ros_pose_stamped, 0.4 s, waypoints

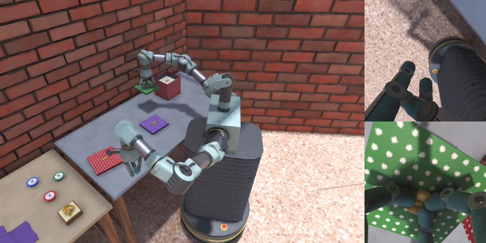R 597 -410 1001, 0 0 -100, -55 -84 0, 8, tips 0 -20 132, 7 4 133, -7 5 133. L 402 422 1085, 0 0 -100, 69 -72 0, 32, tips 0 -34 130, 16 -14 157, -15 -7 155. Base. Camera 58 1052 1936, 14 -75 -64, -98 -18 -1
right_pose: {position: {x: 0.5966, y: -0.4099, z: 1.0010}, orientation: {x: 0.958, y: -0.286, z: 0.001, w: 0.001}}
right_gripper: {position: 0.0078}
right_thumb: {thumb_x: 0.0000, thumb_y: -0.0196, thumb_z: 0.1325}
right_index: {index_x: 0.0066, index_y: 0.0042, index_z: 0.1327}
right_middle: {middle_x: -0.0069, middle_y: 0.0046, middle_z: 0.1326}
left_pose: {position: {x: 0.4019, y: 0.4222, z: 1.0850}, orientation: {x: -0.927, y: -0.374, z: 0.001, w: 0.000}}
left_gripper: {position: 0.0319}
left_thumb: {thumb_x: 0.0000, thumb_y: -0.0336, thumb_z: 0.1300}
left_index: {index_x: 0.0164, index_y: -0.0144, index_z: 0.1566}
left_middle: {middle_x: -0.0147, middle_y: -0.0074, middle_z: 0.1554}
base: {forward: 0.0000, left: 0.0000, turn_left: 0.000}

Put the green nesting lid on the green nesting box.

right_pose: {position: {x: 0.5110, y: -0.5700, z: 1.0203}, orientation: {x: 0.962, y: -0.271, z: 0.001, w: 0.014}}
right_gripper: {position: 0.0000}
right_thumb: {thumb_x: 0.0000, thumb_y: -0.0143, thumb_z: 0.1302}
right_index: {index_x: -0.0016, index_y: -0.0007, index_z: 0.1260}
right_middle: {middle_x: 0.0015, middle_y: -0.0005, middle_z: 0.1260}
left_pose: {position: {x: 0.4018, y: 0.4207, z: 1.0857}, orientation: {x: -0.927, y: -0.375, z: 0.001, w: 0.000}}
left_gripper: {position: 0.0324}
left_thumb: {thumb_x: 0.0000, thumb_y: -0.0333, thumb_z: 0.1301}
left_index: {index_x: 0.0165, index_y: -0.0144, index_z: 0.1568}
left_middle: {middle_x: -0.0150, middle_y: -0.0078, middle_z: 0.1553}
